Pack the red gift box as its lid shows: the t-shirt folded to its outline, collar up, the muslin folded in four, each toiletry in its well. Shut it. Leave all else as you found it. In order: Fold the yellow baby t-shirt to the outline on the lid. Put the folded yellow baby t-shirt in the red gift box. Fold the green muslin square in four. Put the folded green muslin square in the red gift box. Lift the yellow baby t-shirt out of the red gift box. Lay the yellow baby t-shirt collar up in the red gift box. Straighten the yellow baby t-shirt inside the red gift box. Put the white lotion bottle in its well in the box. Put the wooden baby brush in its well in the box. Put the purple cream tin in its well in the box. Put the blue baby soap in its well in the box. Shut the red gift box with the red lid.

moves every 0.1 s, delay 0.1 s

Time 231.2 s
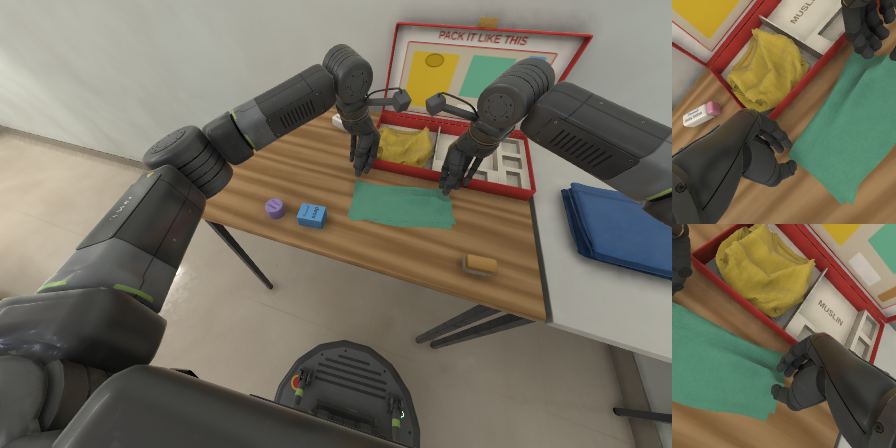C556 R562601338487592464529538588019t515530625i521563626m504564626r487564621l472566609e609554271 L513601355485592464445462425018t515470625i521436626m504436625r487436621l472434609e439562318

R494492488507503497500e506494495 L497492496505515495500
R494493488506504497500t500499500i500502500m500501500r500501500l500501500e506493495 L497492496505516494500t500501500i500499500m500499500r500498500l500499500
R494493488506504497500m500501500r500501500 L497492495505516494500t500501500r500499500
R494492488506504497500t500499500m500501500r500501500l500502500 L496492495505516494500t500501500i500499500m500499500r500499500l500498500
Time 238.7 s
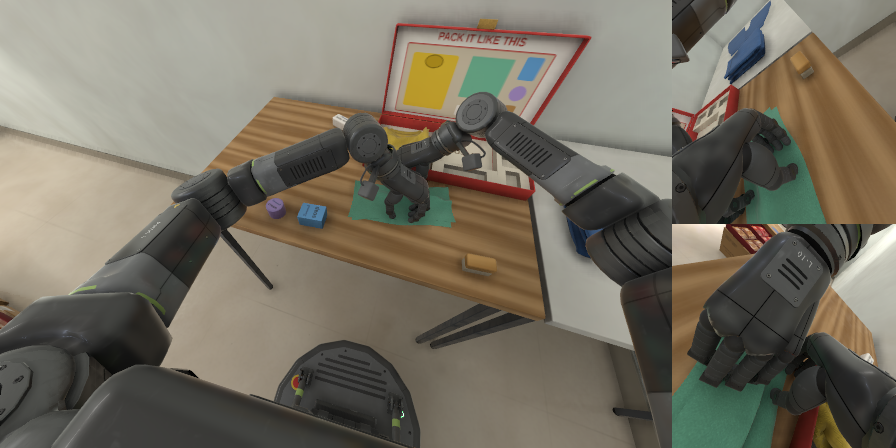C556 R541612350500600501402499518029t515524624i521568625m504568626r487569622l472571609e598567279 L536612327501600500402501518028t515475624i521432626m504432625r487431622l472429609e440580315

hold
Ri501501500 L499503499t499500500i500499499
R500503499 L499503499
hold
hold
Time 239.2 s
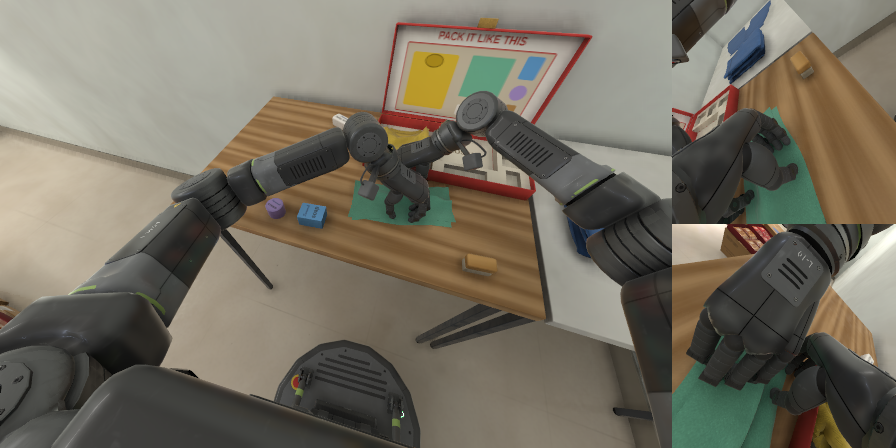C556 R541612349500600501401500517029t516525624i521569625m504568626r487569622l472571609e598566279 L536612326501600500402501517029t515475624i521431625m504431625r487431622l472429609e440580314

Li500500501
Lt499501500
Lt500497500m500501500r500504500l501504500
Ri499500500 Lt500492498i500502499m500502499r500505500l501505500
Rt499501501 Lt500493499m500502500
L499503499500499501500t500496500
R499503499499500499500t499501500 Lt500501500i500499500
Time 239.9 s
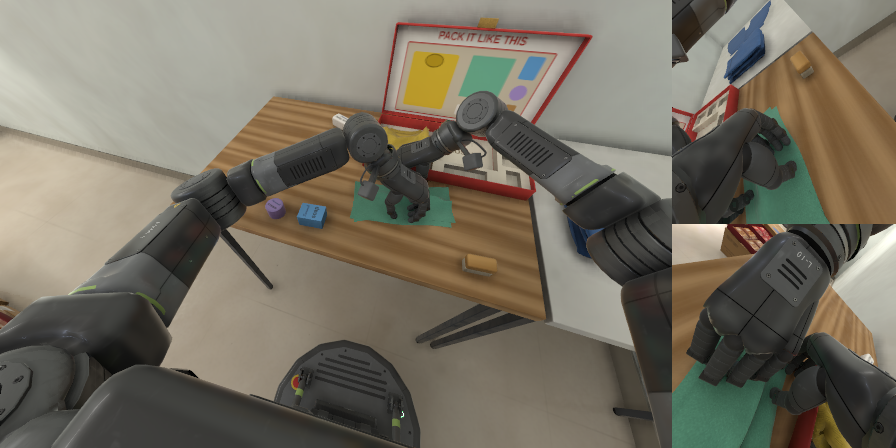C556 R541612349500600501401500517029t516525624i521569625m504568626r487569622l472571609e598566279 L536612326501600500402501518022t515470623i521432625m504433625r487435622l473433609e439580314

L499503500500500501500t500502501r500501500l500501500
R499503499500500500500t499502500i500499500m500499500r500499500l500499500
Rt499502500i500498500 Lt500502501i500500501r501500500l499500500
Rt499503500i500498500m500498500r500498500l500498500 L499504499t500503501r500497500l500497500
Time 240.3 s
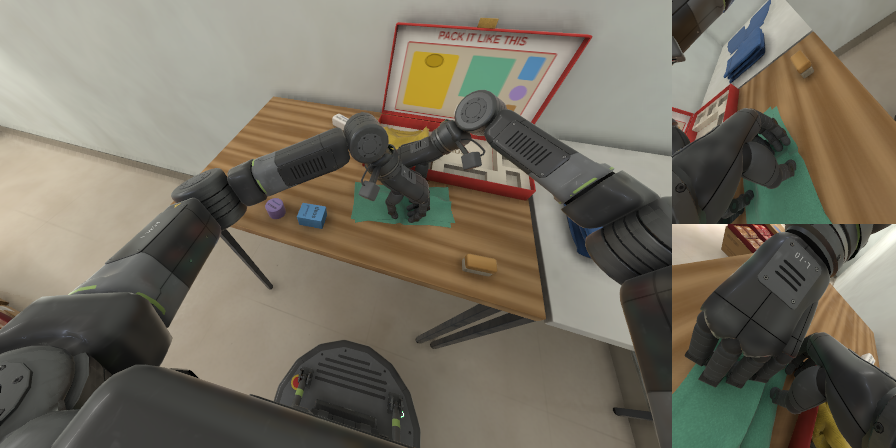C556 R540612349501600500401501517028t515525625i521569625m504568626r487569622l472571609e597566279 L536612326500600500401500517021t515469624i521432625m504434625r487437622l473434609e440580314

Rt500506498m500498499r500494500l500494500 Lt500499500i500499500r501500500l500500499
R499504499t501513497i500495499m500496499r500494500 Lt501493499i500502500m500502500r500501500l500501500
Rt501515496i500494498 Lt501489497i500504499m500503499
R500503499t501512497i500494499m500497499 Lt501489497i500505499
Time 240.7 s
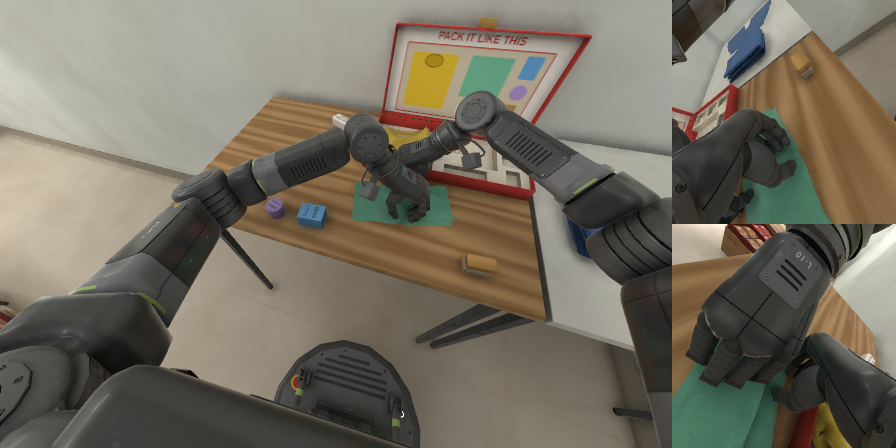C556 R540612349500600501401500517020t515531623i521566625m504566625r487564622l472566609e597566279 L536612326500600500401500517020t515468624i521432625m504434625r488436622l473434609e440580314

Rt501510497i500494499m500497499r500498500l501498500 Lt501490497i500506499m500503500r500502500l500502500
Rt501509497i500494499m500496499 Lt501492498i500505499m500503500
R501503498i500495499r500498500l500498500 Lt501491497i500506499m500504500
R500503498500500500500t500505498i500496499m500497499r500498500l500497500 L498503500500500500500t501491496i500506498m500504499r500502500l500502500
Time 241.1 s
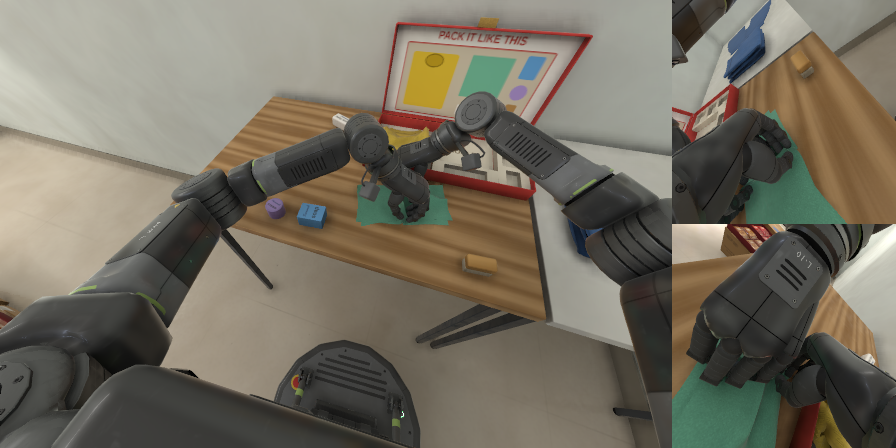C556 R540612349500600501401500517001t517544620i521559623m504561624r487561622l473563609e597567279 L536612326501600500401501517003t516456620i521438624m504438624r488438622l472436609e440580314

R500503499500500501500m500497500r500498500 Lt500493498r500502500l500503500
Rt500508497i500494498r500498500 L498503500500500500500t501492497i499506499m500503500r500502500
R501504498t501511496i500493498m500496499 L498504499500500500500t501491496i499507498m500504499
R501504498500500501500t501514494i500491497m500495498r500499500l500499500 L498504499500500499500t501487494i499510497m500505499r500502500
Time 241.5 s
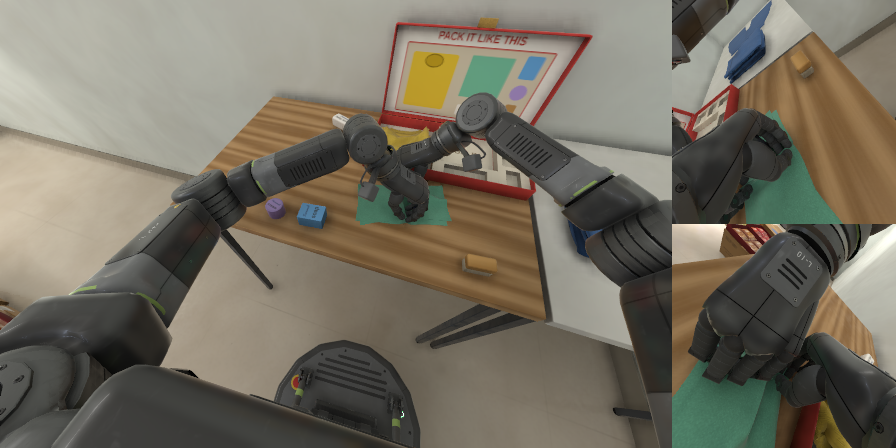C556 R540613349499600501401498517000t517544620i521559623m504560624r487558622l473560609e598567279 L536612326502600500401502517000t517454620i521439624m504440624r488440622l472439609e439581314

Rt502516493i499489497m500494498r500499500 Lt502485493i500511496m501506498l500501500
Rt502516492i499488496r500499500l500499500 Lt502484492
Rt502517492m501494498r500499500l500499500 L498504500499500500500t502483491i500512496l500501500
R500505499500500501500t502518491i500487495m501494497r500498500l500498500 Li499513496m500506498r500501500
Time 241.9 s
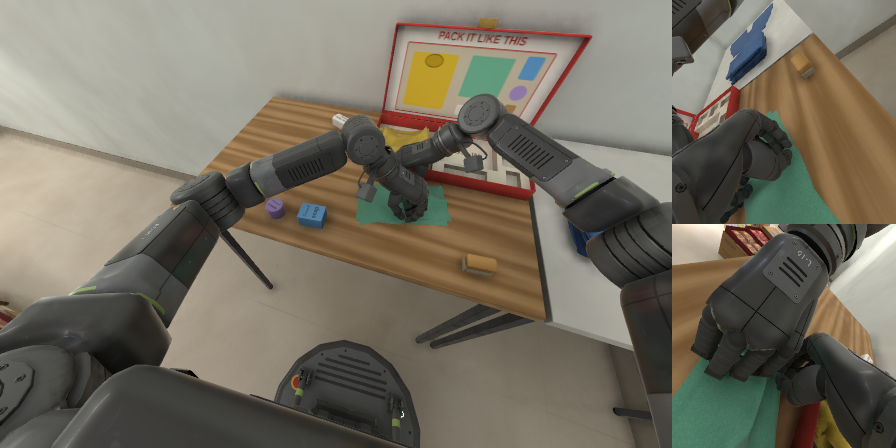C556 R540613349497600501402497517000t516545621i520559624m504559624r487557621l472559609e598568278 L536613326503600500402503517000t517454620i521439624m504441624r488442622l472440609e439581314

L498504500500500500500t502483491
R501504499m500493497 L499504499500500500500m500507498l500501500
R500504499499500500500 Lt502482491
Rt502518491m500494498 L498503500500500500500i500514495r500501500
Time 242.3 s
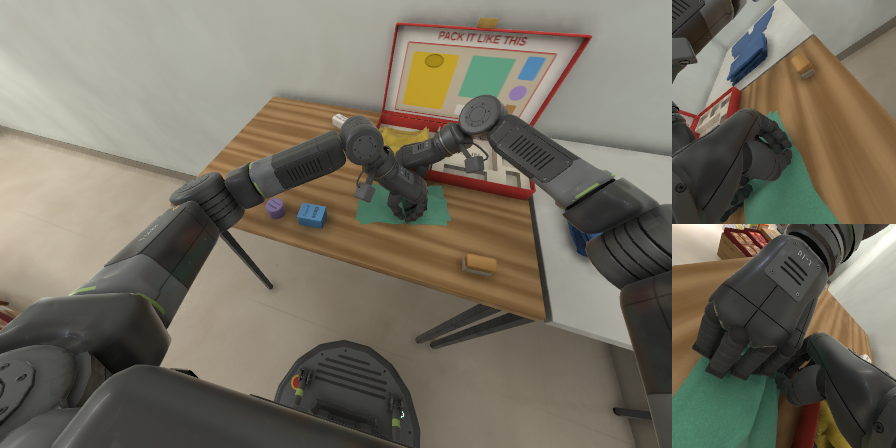C556 R540613350496600502402495517000t517545620i521559624m504558624r487556621l472557609e598568278 L536613326505600500402505517000t516454620i520439624m504441624r488443622l472440609e438582314

R500504498500500500500t502519491i499486495 Lt502481491
Ll500501500
Rm501493497 L499504499m500507497
Rr500499500l500499500 Lr500501500
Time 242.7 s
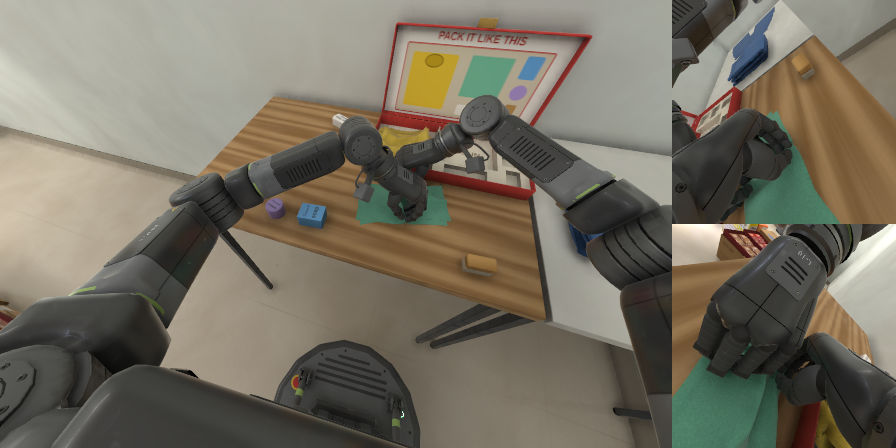C556 R540613349495600502402495517000t517545621i521559624m504558624r487556621l472557609e598568278 L536612326505600500402505517000t517454621i521439625m504441624r488443622l472441609e438582313

R500504499 Lt502481490m500508497
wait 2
R500499499 L499499500
R500494499 L499494500
R500488499i499485495 L499488499i499515495l501501500
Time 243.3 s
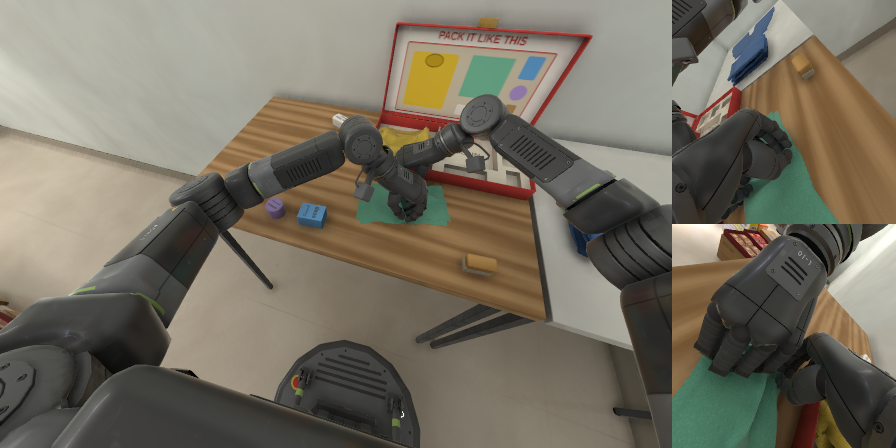C556 R540612349495600501402495517000t517545621i521560625m505557624r487555621l472556609e598568278 L536612326505600499402505517000t517454621i521439625m504442624r488444622l472442609e438582313

R499483498500500499500t502519490 L500484498
R499482498i499484494r500499500 L500482498
R499483498i500484494m500493498l500499500 L499482499500500501500t502480490i500516494r500501500
R499482499500499499500 L499482500
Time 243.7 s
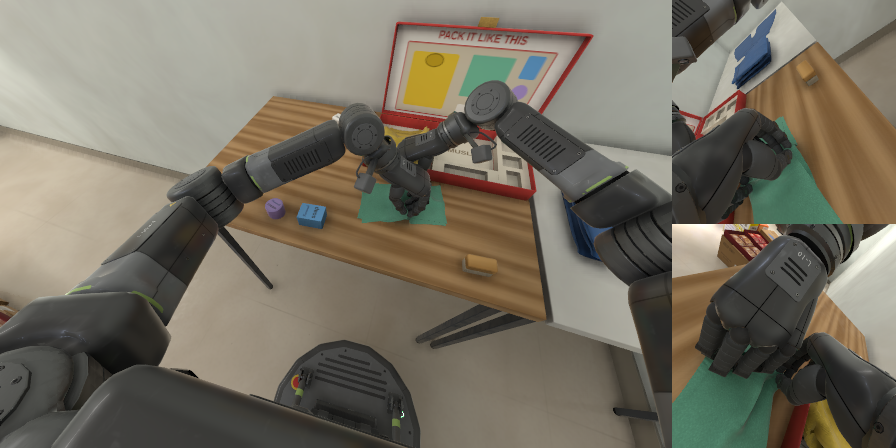C556 R540606349496600501402496517000t516545621i520559625m505557624r487554621l472556609e599565278 L536606326505600500402505517000t516454621i520439625m504443624r488444622l473443609e438579314

R499481500t502520490 L500481500500499501500
R499481500499500499500i499484494m500493497r500499500l500499500 L500481499m501507497
R500480499 L500480499500500501500
R500480499t502521490i499483494m500493497 L500480499
